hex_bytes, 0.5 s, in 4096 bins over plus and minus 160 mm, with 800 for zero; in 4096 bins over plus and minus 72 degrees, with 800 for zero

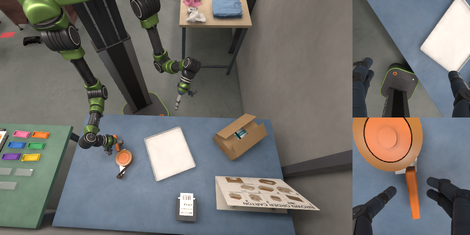R -436 1052 276, 0 100 0, -94 0 -34, 52, tips 0 -35 145, 12 35 147, -12 34 146. L 26 879 524, 1 98 -20, -62 -15 -77, 126, tips 0 75 145, 12 -74 147, -12 -73 147. Base. Camera 1910, -2 91 42, 100 3 0

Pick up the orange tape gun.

7FF7F79DD8027FB7D0ECD8008DE80280072080280072B802800800800800800800000800800800800800800800800800800800800
